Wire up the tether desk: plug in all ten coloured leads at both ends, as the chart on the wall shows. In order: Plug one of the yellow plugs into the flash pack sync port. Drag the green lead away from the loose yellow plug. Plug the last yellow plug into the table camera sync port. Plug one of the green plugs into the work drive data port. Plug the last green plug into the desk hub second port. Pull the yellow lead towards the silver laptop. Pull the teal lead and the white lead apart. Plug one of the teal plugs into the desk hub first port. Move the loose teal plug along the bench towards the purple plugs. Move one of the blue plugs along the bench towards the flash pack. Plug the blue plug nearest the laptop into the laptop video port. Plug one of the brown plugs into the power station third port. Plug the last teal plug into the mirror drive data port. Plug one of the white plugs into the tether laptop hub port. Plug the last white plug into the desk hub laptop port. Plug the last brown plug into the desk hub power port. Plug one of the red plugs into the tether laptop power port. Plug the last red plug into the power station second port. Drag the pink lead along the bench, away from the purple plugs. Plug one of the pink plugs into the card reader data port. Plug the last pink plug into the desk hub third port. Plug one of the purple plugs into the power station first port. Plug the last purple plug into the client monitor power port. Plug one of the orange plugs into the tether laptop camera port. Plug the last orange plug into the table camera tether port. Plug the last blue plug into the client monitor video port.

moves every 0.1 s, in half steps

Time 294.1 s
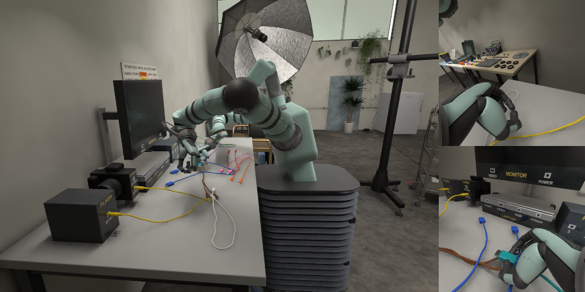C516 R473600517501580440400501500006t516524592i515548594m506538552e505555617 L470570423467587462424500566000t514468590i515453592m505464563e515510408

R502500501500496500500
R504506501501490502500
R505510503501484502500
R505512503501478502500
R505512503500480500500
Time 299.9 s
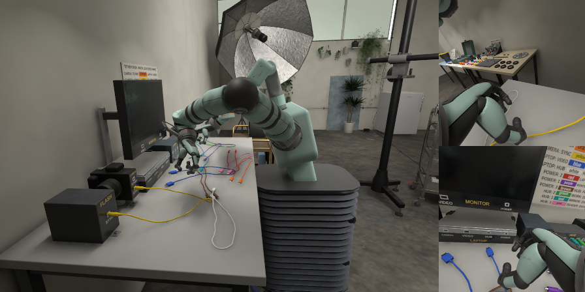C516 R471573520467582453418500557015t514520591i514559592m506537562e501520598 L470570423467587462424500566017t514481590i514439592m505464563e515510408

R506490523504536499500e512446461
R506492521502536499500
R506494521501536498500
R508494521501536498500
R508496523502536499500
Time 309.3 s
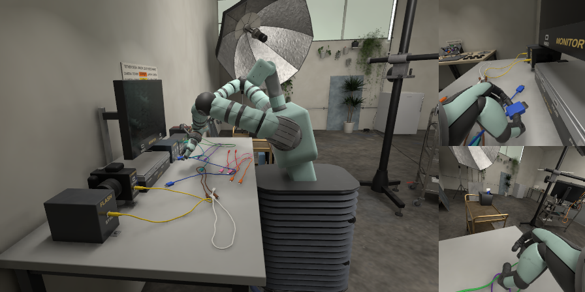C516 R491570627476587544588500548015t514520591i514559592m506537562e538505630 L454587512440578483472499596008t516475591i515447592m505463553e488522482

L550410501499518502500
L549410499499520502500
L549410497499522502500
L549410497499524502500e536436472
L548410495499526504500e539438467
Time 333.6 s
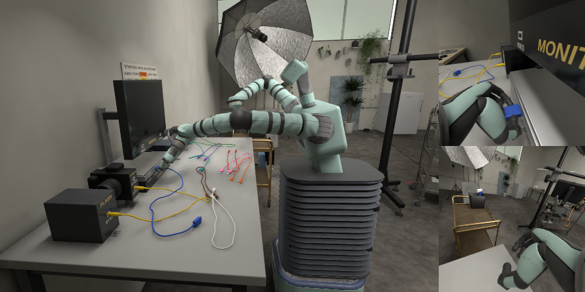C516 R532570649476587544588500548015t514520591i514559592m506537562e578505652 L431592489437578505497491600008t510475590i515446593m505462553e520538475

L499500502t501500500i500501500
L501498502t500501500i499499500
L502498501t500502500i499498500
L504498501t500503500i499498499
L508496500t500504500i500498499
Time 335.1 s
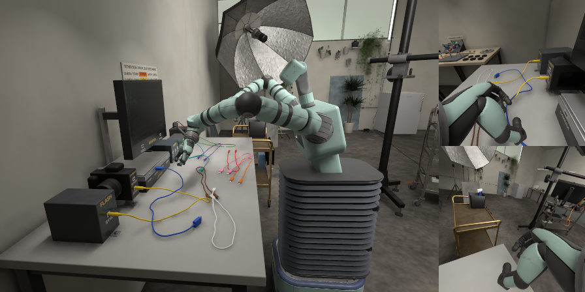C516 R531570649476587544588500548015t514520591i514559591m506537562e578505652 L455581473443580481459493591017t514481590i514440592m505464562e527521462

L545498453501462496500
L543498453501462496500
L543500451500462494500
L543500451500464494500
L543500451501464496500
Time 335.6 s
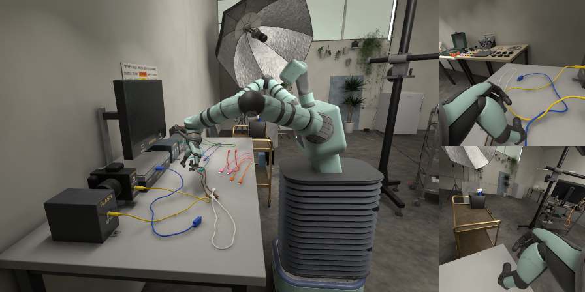C516 R531570649476587544588500548015t514520591i514559591m506537562e578505652 L467582460457583464430494572017t514481590i514440592m505464562e529520458

L543500451501462496500
L543500453503464495500
L543500451503464495500
L543498451503464495500
L543498451503464497500
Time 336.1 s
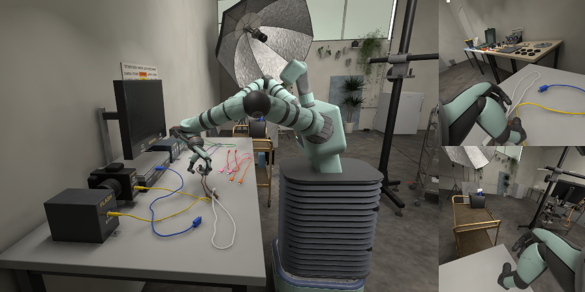C516 R531570649476587544588500548015t514520591i514559592m506537562e578505652 L479583446474585454410496543017t514481590i514440592m505464562e532520450

L543500451503464497500
L543500451503464495500
L543500451503464497500
L541500452503464497500
L541500454503464497500
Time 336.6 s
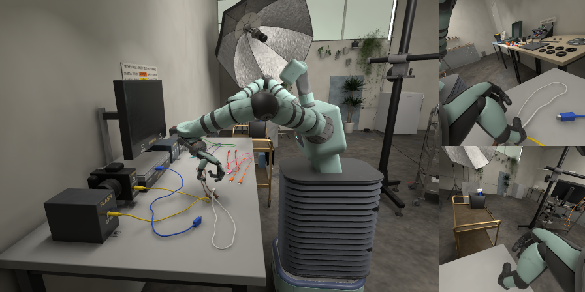C516 R531570649476587544588500548015t514520591i514559592m506537562e578505652 L491584432494587452400498509017t514481590i514440592m505464562e536521442

L543498451504464499500
L543498451504466499500
L543500451503466497500
L537500459504472499500
L529498469502482499500
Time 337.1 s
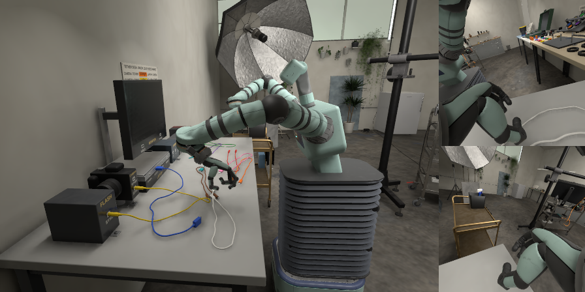C516 R531570649476587544588500548015t514520591i514559592m506537562e578505652 L502584419510589456403499478017t514481590i514440592m505464562e543523433

L519496485
L507496496500498500500
hold
hold
hold
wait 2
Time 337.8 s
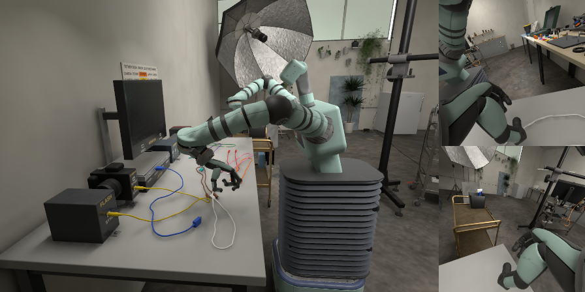C516 R531570649476587544588500548015t514520591i514559592m506537562e578505652 L504584417512589456403500474017t514481590i514440592m505464562e544523431

L503496503
hold
hold
hold
B502497500
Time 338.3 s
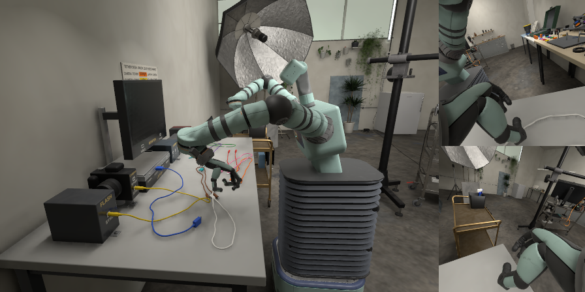C516 R531570649476587544588500548015t514520591i514559591m506537562e578505652 L504584417512589456403500474017t514481590i514440592m505464562e544523431

B507488500
B513477500
B519466500
B525457500
B529452500
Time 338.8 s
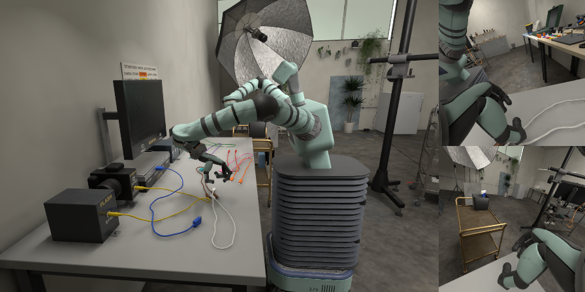C516 R523570668476587544588500548015t514520591i514559592m506537562e571506668 L496584436512589456403500474017t514481590i514440592m505464562e537523447

B530450500
B529450500
B527454500
B522462500
B517471499
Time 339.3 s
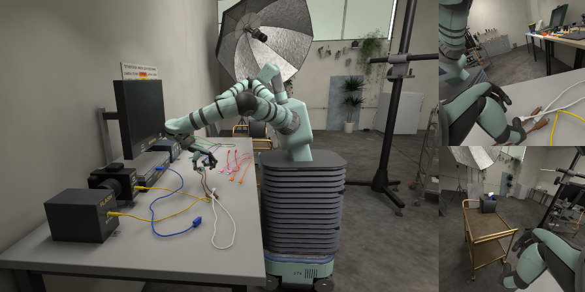C516 R511571694476587543588500548015t514520591i514559592m506537562e559505695 L484584462512589456403500474017t514481590i514440592m505464562e525523474

B511482499
hold
hold
hold
hold
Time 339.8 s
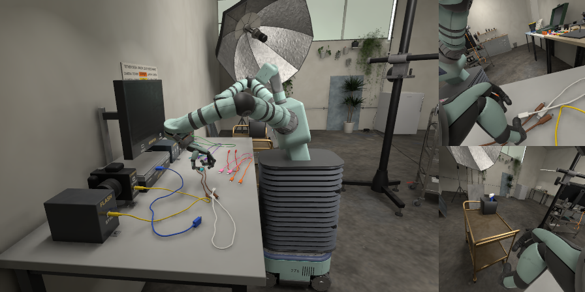C516 R510569696476586544588500548015t514520591i514559592m506537562e557505700 L483584464511589457403500474017t514481590i514440592m505464562e523523479

hold
hold
hold
hold
L507516488t500499500i500501500
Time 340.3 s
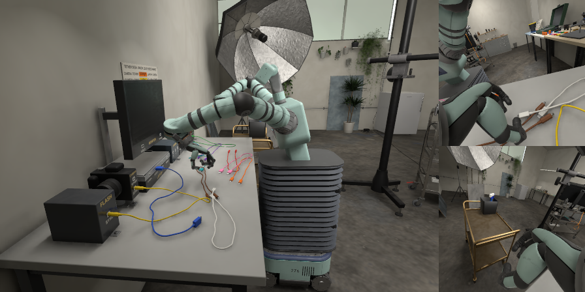C516 R510570696476587544588500548015t514520591i514559591m506537562e557505700 L482585464511589456403500474017t514481590i514440592m505464562e522523479

L508534477i500502499
L507540473t501492498i501508497m500500498
L506536476t500498500i500501500m500500501
L506522484t501493498i501506498m500500499
L506510492t500502501i500499501m500500501
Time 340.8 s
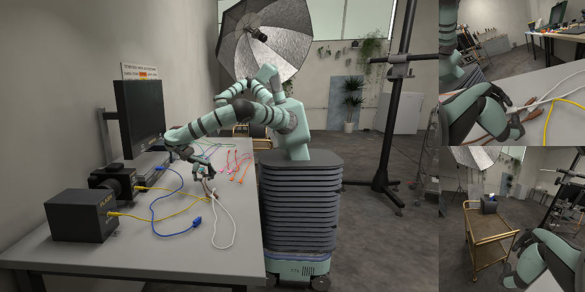C516 R510570696476587544588500548015t514520591i514559592m506537562e557505700 L484594458512589456403500474008t514475589i515446590m505464562e522529477

Lt500499500i500503500m500500499
L502498501t500503502i499497502m500500501
L502498501
hold
hold
L502496499
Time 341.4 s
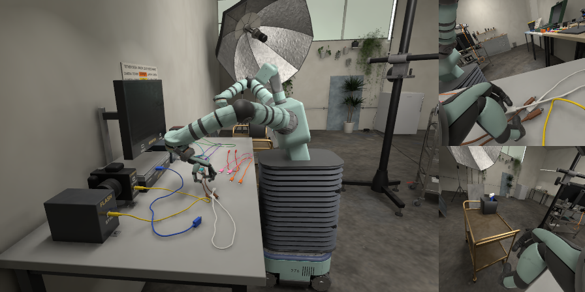C516 R510570696476587544588500548015t514520591i514559592m506537562e557505700 L484595458512589456403500474012t514478591i514443592m505464562e522529476

hold
hold
L508506483500502500500
L512516461
L514522444500502500500
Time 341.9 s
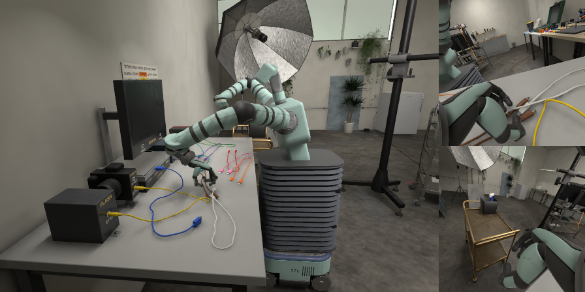C516 R510570696476587544588500548015t514520591i514559592m506537562e557505700 L485598452511589456403500475012t514478591i514443592m505464562e523531475

L516526436498504501500
L515524442
L513518457
L508516477
L503516495
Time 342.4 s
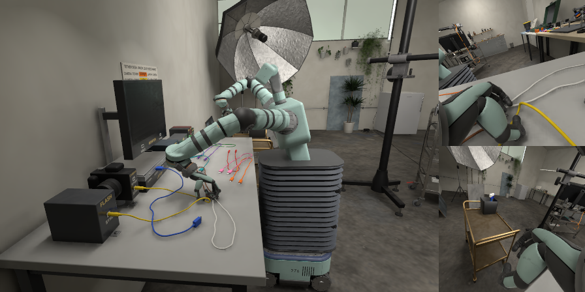C516 R510570696476587544588500548015t514520591i514559592m506537562e557505700 L487605440511589456403500476012t514478591i514443592m505464562e523536473

L502510501
L502504501
L500502508
L496500518
L496500522
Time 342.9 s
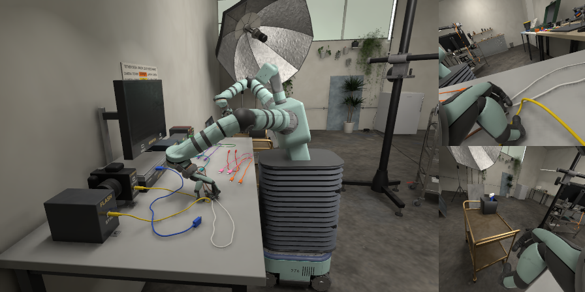C516 R510570696476587544588500548015t514520591i514559592m506537562e557505700 L487606442511589456403500476011t514478591i514444591m505464562e522537474

L496500524
L496500524m500499500
L496500522
L497500521
L497500519i500498502
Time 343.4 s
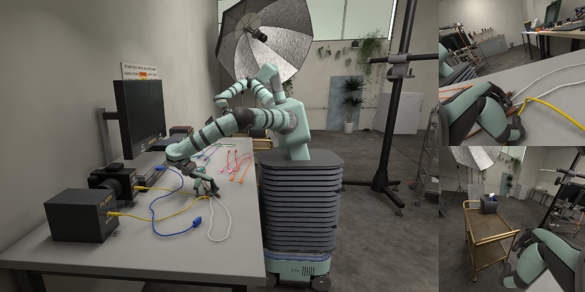C516 R510570696476587544588500548015t514520591i514559591m506537562e557505700 L486606448511589456403500477012t514478591i514444591m505463562e522536475

L499502513m500500501
Li499498502
L502502501
hold
hold
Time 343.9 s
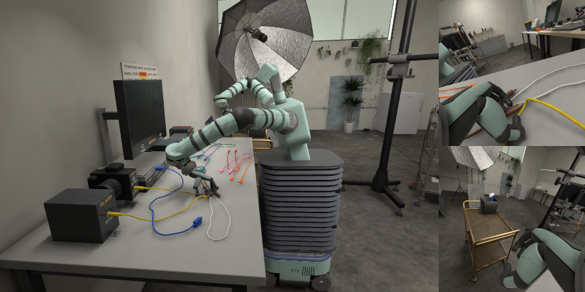C516 R510570696476587544588500548015t514520591i514559592m506537562e557505700 L485606449511589456403500477012t514478591i515444591m505463562e521536475

hold
Lt500495499i500504501
hold
Li500505501
Lt500497500i499499500
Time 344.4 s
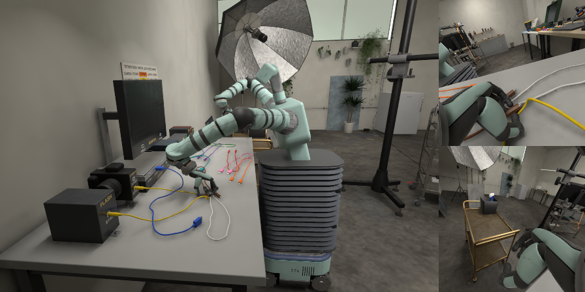C516 R510570697476587544588500548015t514520591i514559592m506537562e557505700 L486606449511589456403500476006t514474590i515447592m505463562e521536475

hold
Lt500498500
Lt500498500i500498501
Lt500498500
Lt500497500
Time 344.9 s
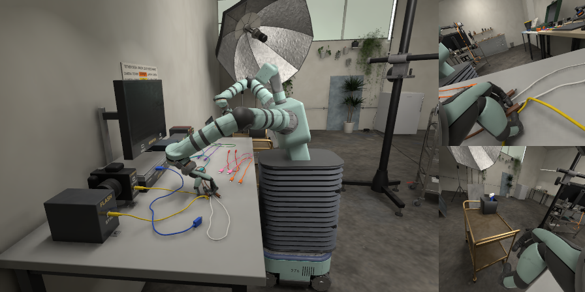C516 R510570696476587544588500548015t514520591i514559592m506537562e557505700 L485606449511589456403500476004t515471590i515446591m505463562e521536475

L502502499
hold
Lt500498500
Lt500498500
Lt500498500
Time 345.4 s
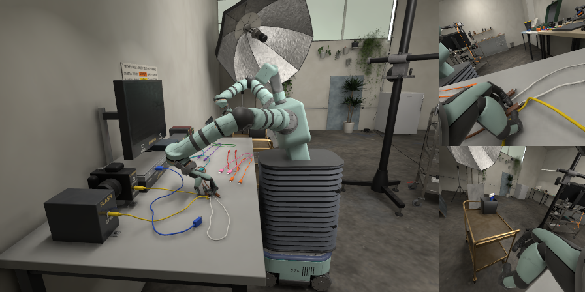C516 R510570696476587544588500548015t514520591i514559592m506537562e557505700 L485606449511589456403500476002t515469591i515445591m505463562e521536475

Lt499498500
Lt499498500
Lt499497500
hold
Lt500502499i499500500
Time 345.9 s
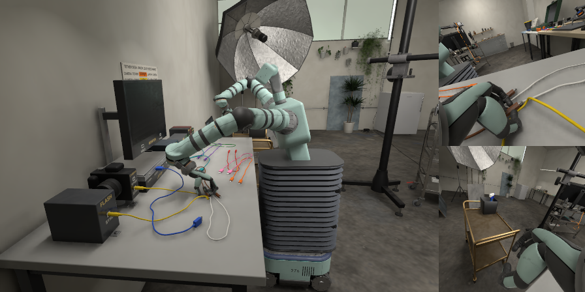C516 R510570696476587544588500548015t514520591i514559592m506537562e557505700 L485606449511589456403500476001t515467591i515445591m505463562e521536475

Lt501493495i501509497m500500499
Lt502484489i503517491m500500497
Lt503479484i504520487
Lm500500497
Lt504480485i504519488
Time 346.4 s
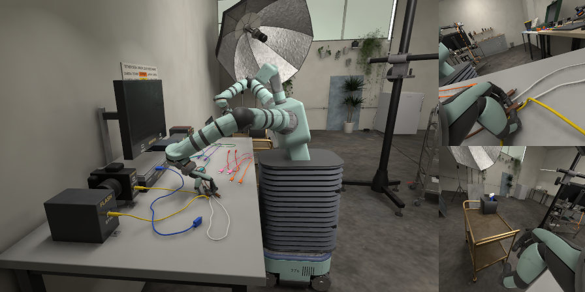C516 R510570696476587544588500548015t514520591i514559591m506537562e557505700 L485606449511589456403500476000t515466589i515448590m505463559e521536475

Lm500500497
Li504520487
Lt504479485m500500497
hold
hold
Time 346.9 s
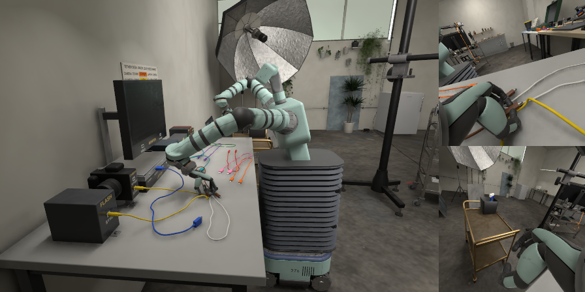C516 R510570696476587544588500548015t514520591i514559592m506537562e557505700 L485606449511589456403500476000t515466589i515448590m505463555e521536475

Lm500500498
hold
hold
hold
L502494499
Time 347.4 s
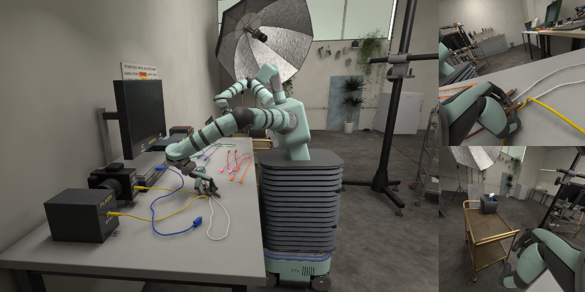C516 R510570696476587544588500548015t514520591i514559592m506537562e557505700 L485606449511589456403500476000t515466589i515448590m505463553e521536475

L502486501
L501474504500498500500t503481486i504519488m500499499
L500464508t502484489i503516491
L498456515500504500500t502488493i502512494m500499498
L497450519500508500500t502491495i502510496
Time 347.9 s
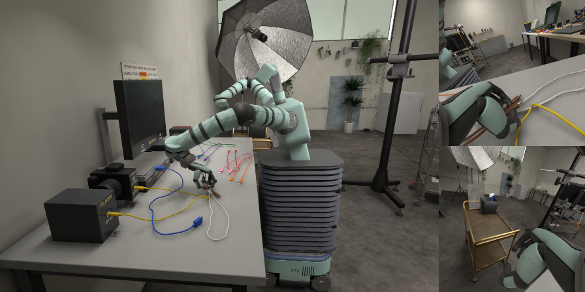C516 R510570696476587544588500548015t514520591i514559592m506537562e557505700 L484598451510589456402500478000t515466590i515448591m505462552e522532475

L496454522500508500500
L497460519500508500500i502510495m500500501
L498468515500508500500
L499478511500506500500
L500488508
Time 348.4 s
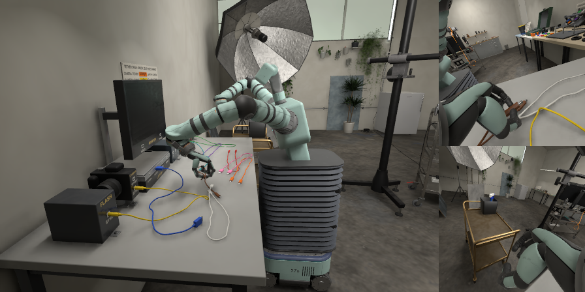C516 R510570696476587544588500548015t514520591i514559592m506537562e557505700 L483589456506589455401499485000t515466590i515448591m505462552e524525476

L503494503
hold
hold
L499484513499506498500
L497472528498516499500
L496458540498524501500
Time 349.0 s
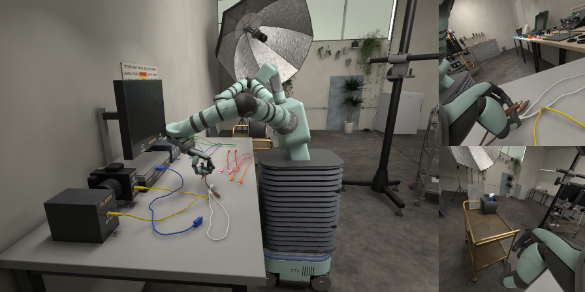C516 R510570696476587544588500548015t514520591i514559592m506537562e557505700 L482587458504589454400500491000t515466590i515448591m505462552e524523477

L495448551498530501500t501489493i502511494
L492444556498532499500t502487491i503513492
L492444554498534499500t502484490i503515491
L492446554498534499500t503482488i500517489
L492446554498532501500t505480486i498517489
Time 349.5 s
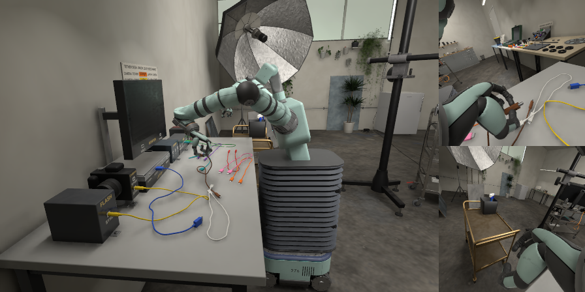C516 R510570696476587544588500548015t514520591i514559592m506537562e557505700 L479572473489588453403500523000t513465590i517448591m505462552e527512481

L494446553498532501500t506479484i503520486
L493446552496534501500
L492448546496534501500
L493450543496532501500
L494452539497532503500
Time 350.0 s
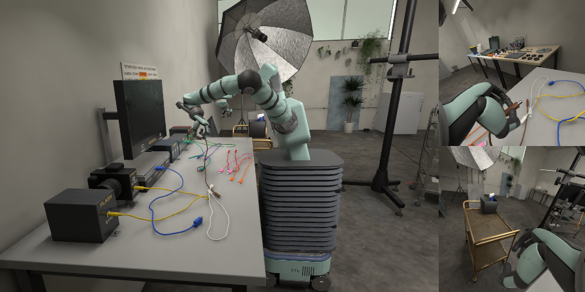C516 R510570696476587544588500548015t514520591i514559592m506537562e557505700 L476558487473586456415500552000t514465589i515448591m505462552e530501487

L493454535495532503500t504482487i504519487
L494454533495532503500t504483488
L496456530495532503500t503486491i503515491m500500499
L495458528495532505500t503490495i502512494
L495458526495534505500i502511494
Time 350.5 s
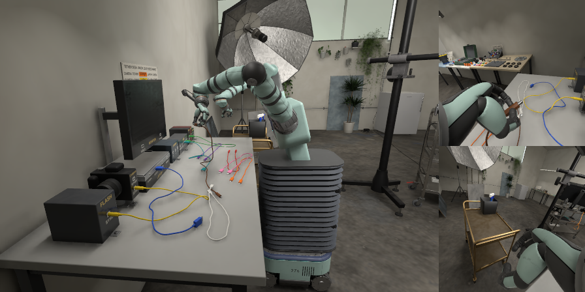C516 R510570696476587544588500548015t514520591i514559592m506537562e557505700 L473546497457583463436500576000t514465589i516448591m505462552e535495490

L495456526497534505500t502491495i501510494e515492494
L494456524498532507500m500500501e511500489
L494458522496532507500e511504487
L491456519496532507500e510508483
L489452513498532509500e511512478
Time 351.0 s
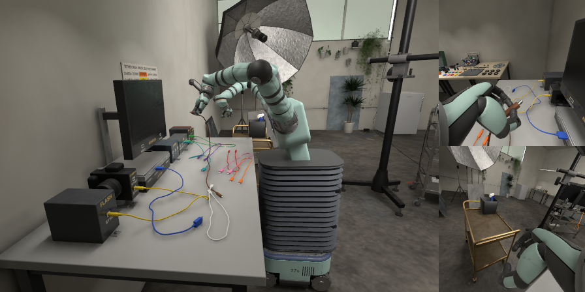C516 R510570696476587544588500548015t514520591i514559591m506537562e557505700 L470535504442578477463501593000t515465590i515448591m505462552e540494486

L488450508498532509500e512516474
L486450502498532509500e511520472
L482448496498532509500t502489493i503513493e508524469
L479444491499532511500t502487491i503515491e508528467
L477442485499532513500t503485490i503517489e508532467
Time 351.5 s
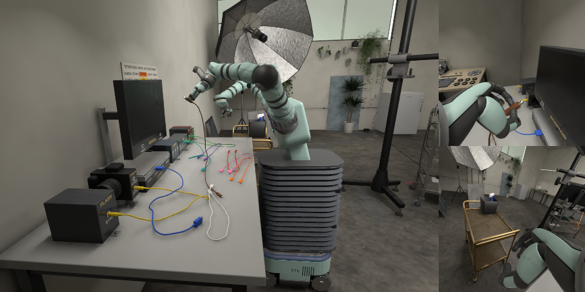C516 R510570696476587544588500548015t514520591i514559592m506537562e557505700 L465520505432573496494500600000t515465590i518448592m505462553e544499477

L476442482499532513500t503482488i501519487e508534469
L476440480501532512500t504481486i503520485e508528475
L479446483501528510500t505480485i505521485e505524480
L484456486501524510500t504480485e500520485
L489466489502518508500e501516489
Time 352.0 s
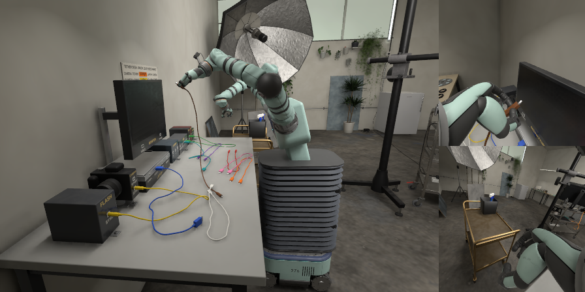C516 R510570696476587544588500548015t514520591i514559592m506537562e557505700 L458506501427566516522500598000t515465589i515448591m505462553e546507471

L494474491502512506500
L497484497t504481486i505519486
L500492500501502502500t503485490i504516490m500500499
Lt502489494i502513493
L504498501t502491495i502510494
